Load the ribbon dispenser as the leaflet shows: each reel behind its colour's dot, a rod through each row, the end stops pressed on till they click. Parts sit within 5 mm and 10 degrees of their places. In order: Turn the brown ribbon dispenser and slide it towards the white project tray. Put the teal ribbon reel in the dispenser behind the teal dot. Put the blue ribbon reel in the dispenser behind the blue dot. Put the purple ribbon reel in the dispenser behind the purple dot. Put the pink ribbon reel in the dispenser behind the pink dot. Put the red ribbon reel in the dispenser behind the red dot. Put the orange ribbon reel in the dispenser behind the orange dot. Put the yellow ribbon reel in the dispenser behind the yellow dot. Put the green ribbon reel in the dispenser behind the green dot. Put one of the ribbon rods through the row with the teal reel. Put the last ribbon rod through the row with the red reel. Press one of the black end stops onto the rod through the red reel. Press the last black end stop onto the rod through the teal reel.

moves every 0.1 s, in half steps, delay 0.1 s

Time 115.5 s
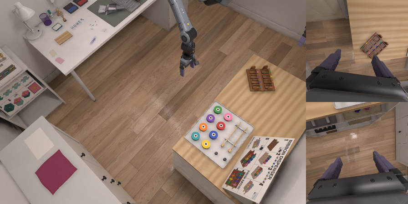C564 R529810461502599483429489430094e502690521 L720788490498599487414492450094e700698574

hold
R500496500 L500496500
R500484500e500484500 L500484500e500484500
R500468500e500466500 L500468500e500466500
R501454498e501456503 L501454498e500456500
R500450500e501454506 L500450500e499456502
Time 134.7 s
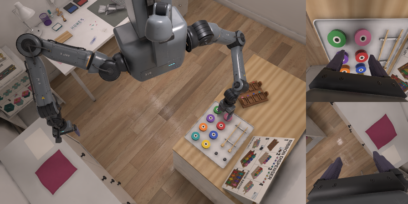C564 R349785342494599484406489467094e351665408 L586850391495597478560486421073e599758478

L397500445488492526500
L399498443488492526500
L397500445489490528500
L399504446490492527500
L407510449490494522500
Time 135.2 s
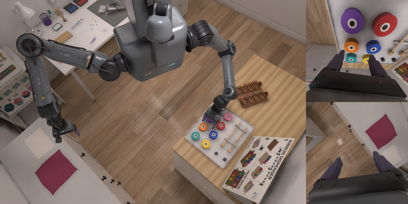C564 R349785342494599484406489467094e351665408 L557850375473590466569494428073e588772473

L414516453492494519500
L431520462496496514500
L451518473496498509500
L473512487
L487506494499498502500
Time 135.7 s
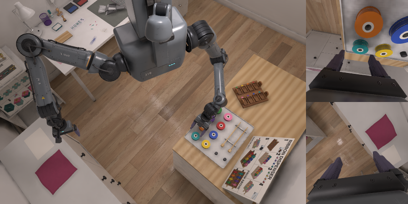C564 R349785342494599484406489467094e351665408 L538854365462584460572500431073e576781466

hold
hold
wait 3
L500500500501500498500
L500500500504500498500
L502498501509500494500
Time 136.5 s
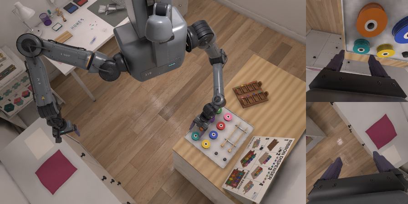C564 R349785342495599484406489467094e351665408 L537855364462584460573500431073e575782465

L503498502513500487500
L504498505520500480500
L504498505525500476500
L507498504528500475500
L507496504528500475500e470516433
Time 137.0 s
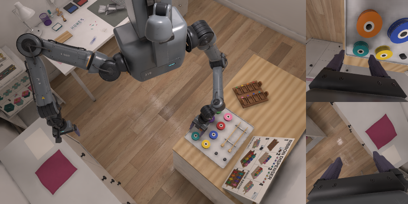C564 R349785342495599484406489467094e351665408 L538854365475593474573500432073e575783457

L506496502521500478500e467514438
L503498502518500483500
L503500502512500489500
L501500498
hold
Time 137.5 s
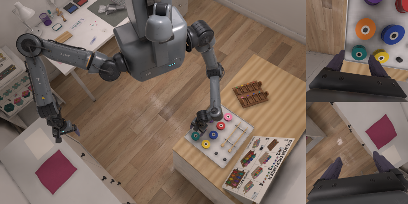C564 R349785342494599484406489467094e351665408 L540854366492599491573500432073e568786443

hold
L500500500501500498500
hold
hold
hold
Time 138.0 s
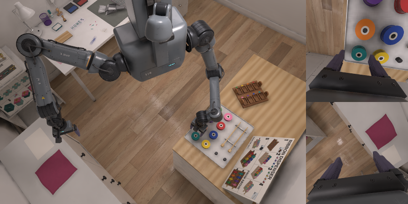C564 R349785342495599484406489467094e351665408 L540854366493599492573500432073e568787442

L497496498
L493492493e514492478
L484486487504502498500e557468442
L483484486505502496500e576450416
L483484486505500496500e561448413
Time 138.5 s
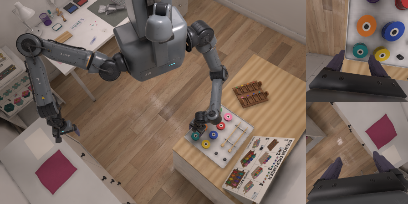C564 R349785342495599484406489467094e351665408 L537851364494600493572500431073e573784436

L478486490508500495500e538454417
L468490479508500495500e510462416
L463496473505502496500e490472424
L473502482e490482453
L488504492e495490478
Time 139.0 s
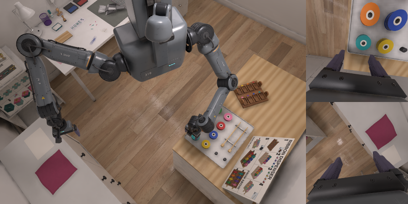C564 R349785342494599484406489467094e351665408 L529849359499600498572500430073e581772413

hold
hold
hold
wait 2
B499499500
B497491500
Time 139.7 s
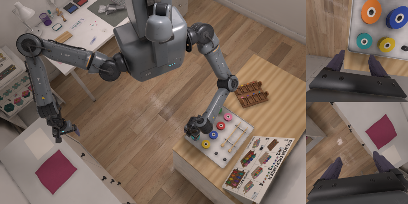C564 R349785342495599484406489467094e351665408 L529850358499600498572500430073e581771411

B493479500
B488466500
B484455500
B481448499
B480445499
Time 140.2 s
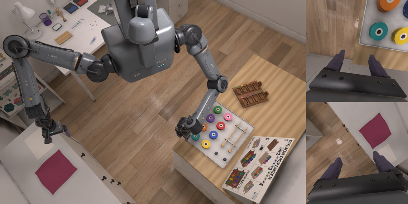C564 R332785341494599484406489467094e336665408 L511850357498600498572500430073e566771410

B480445500
B482448500
B484454500
B487464500
B491476500
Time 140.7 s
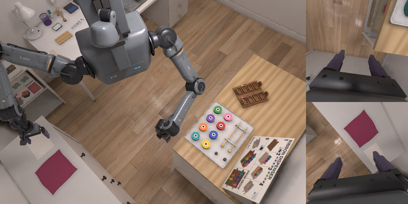C564 R301785340494599484406489468094e305665407 L480850356498600498572500430073e535771409

B496488500
hold
hold
hold
hold
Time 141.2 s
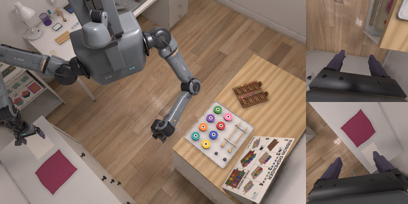C564 R297785340495599484406490468094e298665406 L476850356499600498572500430073e528771408

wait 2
L504500498
L509502494501500498500e508488488
L523504484502500497500e511476476
L537506472505500496500e514468468
L556512458506498494500e516456453
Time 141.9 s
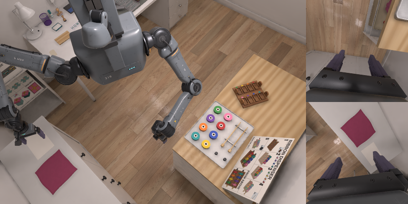C564 R296785340494599484406489468094e298665406 L478850354500600499572500430073e529768406

L572514444507498493500e512444441
L584514438507498493500e499448442
L586518434507498493500e482464450
L581524438507498493500
L573526443506500494500
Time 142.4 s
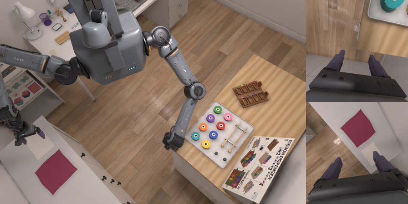C564 R296785340495599484406489468094e298665406 L498854339506600506573500432073e529756392

L560524456505500496500
L542520468
L524512482499500497500
L512506493
L504504498
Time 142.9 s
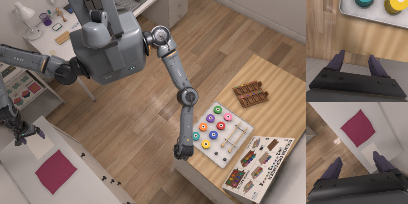C564 R296785340494599484406489468094e298665406 L512860328509599510573500432073e519753383

hold
hold
hold
hold
L503498499499500502500
L506498499499498504500
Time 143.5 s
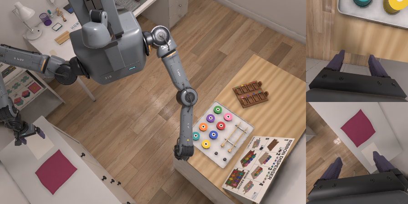C564 R296785340495599484406489468094e298665406 L513861328509599510573500432073e519753383

L516496498497496512500
L522494495493496522500
L534492496491494528500
L534490496488490533500
L532488499485488533500
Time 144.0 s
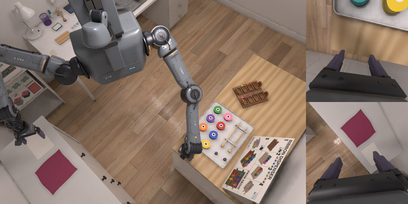C564 R296785340495599484406489468094e298665406 L518859327494600505575508434073e526753387

L528486504483488530500
L521486509479486525500
L515488517475482520500
L514488526474480514500
L510486533475478510500
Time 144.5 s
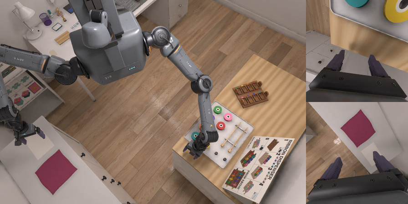C564 R296785340495599484406490468094e298665406 L525856329470594485580516442073e542755404

L509486542473476504500
L511488553475472498500
L516488563481470492500
L520486568485470490500
L528490571487472491500e525470593
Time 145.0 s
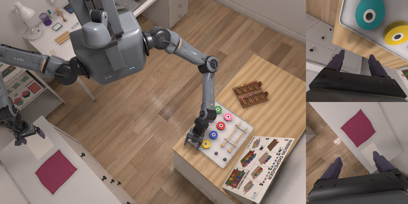C564 R296785340495599484406490468094e298665406 L528852342477588458592506461073e555756437

L534500572488474492500e521468578
L537512565489480498500
L532520554490488505500
L523516534492494505500
L511510517
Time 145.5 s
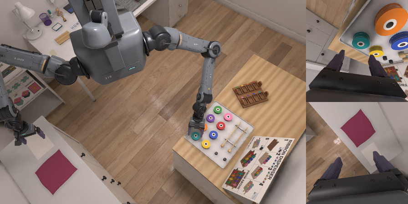C564 R296785340495599484406489468094e298665407 L537853360490583445598499481073e559749457

L502504504
hold
hold
L500500500
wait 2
L499506497499498502500
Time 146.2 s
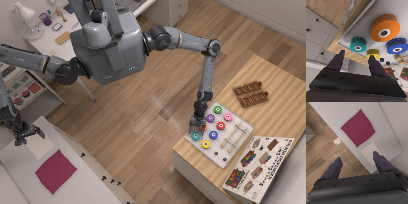C564 R296785340495599484406489468094e298665406 L539854362490582444598500482073e559749459

L501512496
L499526494
L499538490
L497542491
L500536493500500500494
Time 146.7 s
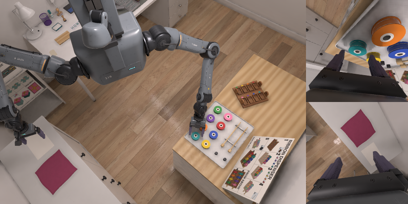C564 R296785340495599484406489468094e298665406 L538860361490582444598500482073e557753457

L502524497
L499510497
L500504500
L500502500500500500494
hold
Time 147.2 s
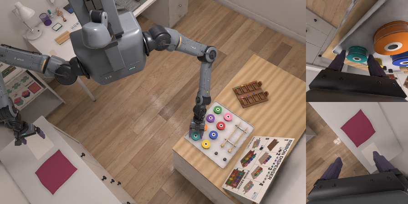C564 R296785340494599484406489468094e298665406 L538865359490582444598500482067e554757454

L500500500500500500494
hold
L500500500500500500494
hold
hold
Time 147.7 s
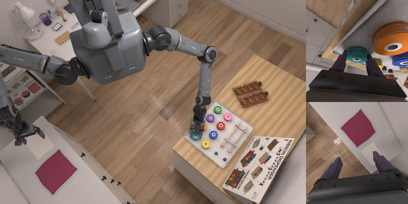C564 R296785340495599484406489468094e298665406 L538865359490582444598500482056e554757454

L500494500
L500484500
L502462501
L500440500
L500428500
L500432500
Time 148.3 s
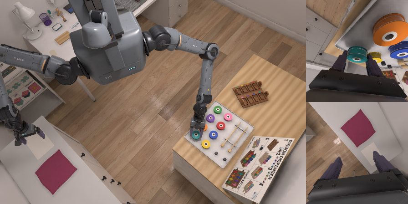C564 R296785340495599484406489468094e298665406 L538857359490582443598500482056e557752457

L500454500
L500478500
hold
hold
L501500498
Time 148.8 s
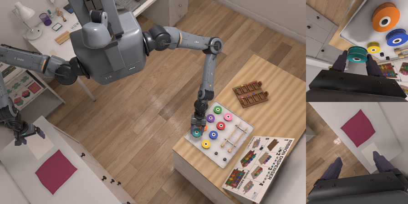C564 R296785340495599484406489468094e298665406 L538846360490582444598500482056e561746459

hold
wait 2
B499504500
B497514500
B494528500
B492541501
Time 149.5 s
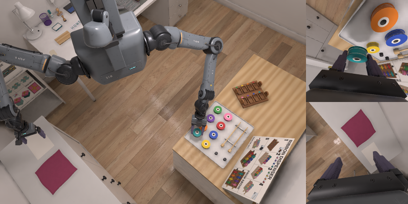C564 R298784341494598484406489468094e300665408 L540847360490582443598500482056e563746461

B490550501
B489555501
B488555500
B489551500
B491542501
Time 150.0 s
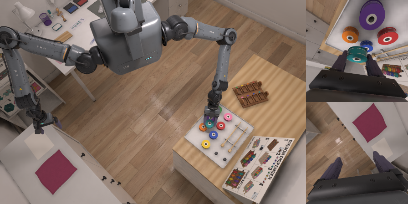C564 R322785357495599484406490467094e323665423 L564846376490582443598500483056e586746476

B494530501
B497516500
hold
hold
hold
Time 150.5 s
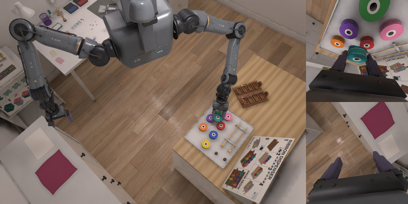C564 R334785365495599484406489467094e336665431 L576846385490582443598500483056e598746485

hold
hold
hold
L503500502
L508500505502502497500
L522498514505504492500
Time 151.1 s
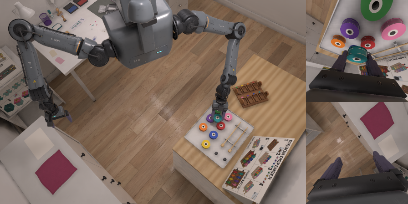C564 R334785364495599484406489467094e335665430 L576846384490582443598500483056e598746484

L540496523508506488500
L564496537512508482500
L581496548515512477500
L589494554518514473500
L595494555520514473500
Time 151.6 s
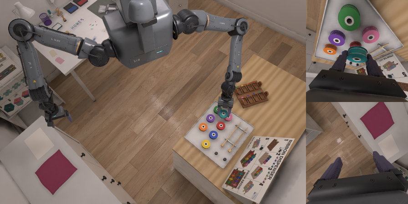C564 R334785364495599484406489467094e335665431 L589846393498588452596488475056e600739487

L595496555521516471500
L596496553521516471500
L595496552522516474500
L596494551522516474500
L596494551522516474500
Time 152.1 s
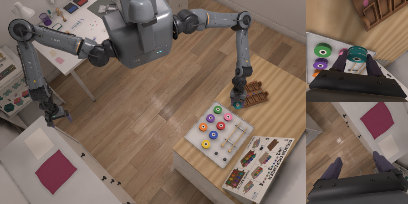C564 R334785364495599484406489467094e335665431 L616844408516594469585471457056e603731489

L596496551524516475500
L597496549524516475500
L595494545524516475500
L584496540524516475500
L570498532524516475500
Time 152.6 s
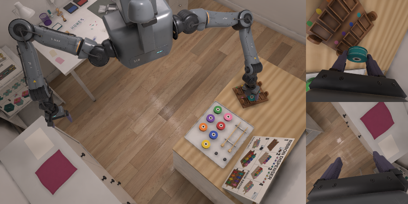C564 R334785364495599484406489467094e335665431 L643843422535592486568464437056e603730488

L552500522525516476500
L537500517525514476500
L527502510525514476500
L523504508527514477500
L521504509529514478500e498518475
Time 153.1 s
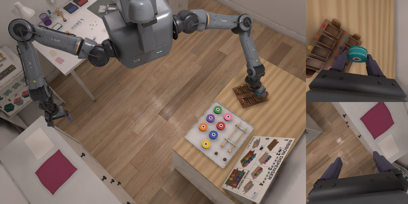C564 R334785364495599484406489467094e335665431 L657843428555584500549468419056e603734484

L522502510529514478500
L527502510529512478500
L525504514529510481500
L523502513530510484500
L523502513528508483500
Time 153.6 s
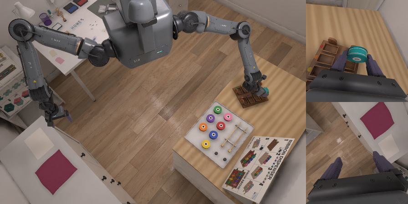C564 R334785364495599484406489467094e335665431 L663844431571569514534484407056e601740477

L520502510523506486500
L512502508517504492500
L509500504510502495500
hold
hold
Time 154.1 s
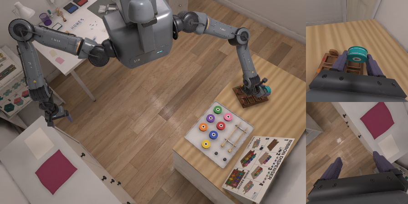C564 R334785364495599484406489467094e335665431 L668844434578558523528500404056e600744471

hold
L499506502
L499518502
L500542500
L500560500
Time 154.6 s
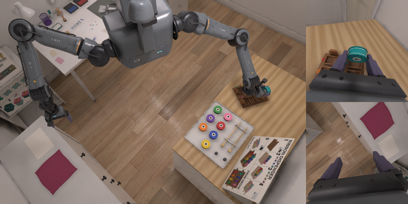C564 R334785364495599484406489467094e335665431 L668846434578558523528500404056e599746470

L497558501
L498544499498500499516
L501526498
L500514500
hold
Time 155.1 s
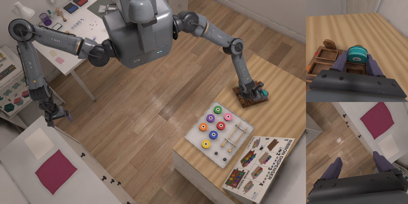C564 R334785364494599484406489467094e335665431 L668859434579557523528500404056e593755463

hold
hold
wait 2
L498496499
L495486497497500501500
L486466496494498501500
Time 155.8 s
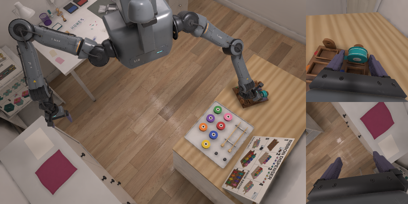C564 R334785364495599484406489467094e335665431 L668859434579557523528500404072e593755463

L477448492491496503500
L463442483484494506500
L449446472479492510500
L436468458475488512500
L430490450473484516500
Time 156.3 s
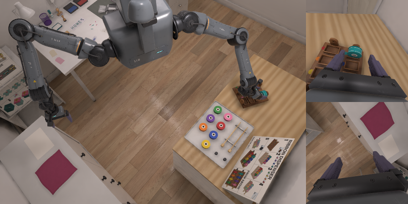C564 R334785364495599484406490467094e335665431 L659846430575564518532489406072e599745474

L424502445472482517500e495510492
L426506445472480517500
L427508443474480519500
L428508446474482519500
L432506446474482519500
